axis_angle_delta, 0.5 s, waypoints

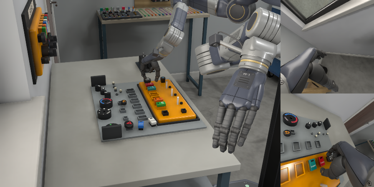R 465 -253 85, -6 -4 -100, 70 -71 -2, 28, tips 15 17 124, 15 76 125, 6 43 74, -10 40 66, -21 39 59. L 473 506 282, 0 0 -100, -73 -68 0, 96, tips 15 12 123, 21 -106 124, 4 -106 125, -13 -107 122, -28 -104 102. Base. Camera 785 1051 673, -18 -88 -45, -98 21 -1

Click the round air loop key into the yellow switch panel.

right position: 10.1 7.1 -0.1; rotation: 0.08 -0.06 0.99 34.1; gripper: 2.8; thumb: -0.1 -0.1 0.0; middle: 0.0 0.0 0.0; ring: 0.0 0.0 -0.1; little: 0.0 0.0 0.0
left position: 0.0 0.0 0.0
base: 0.0 0.0 0.0
